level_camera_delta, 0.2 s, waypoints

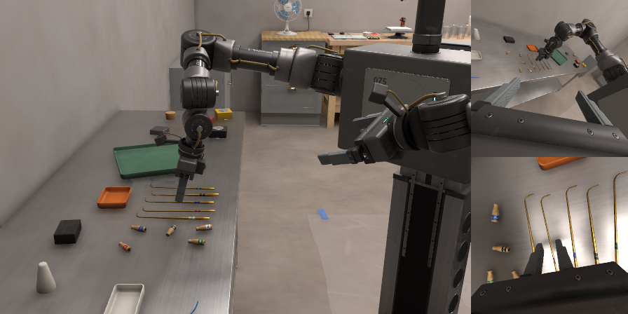R -149 555 1187, -24 97 0, 0 0 100, 25. L 200 286 849, -58 37 73, 65 -34 68, 110. Camera 606, 0 35 94, 100 0 0

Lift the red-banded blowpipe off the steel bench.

R481516499500501500494 L500499500500500500500
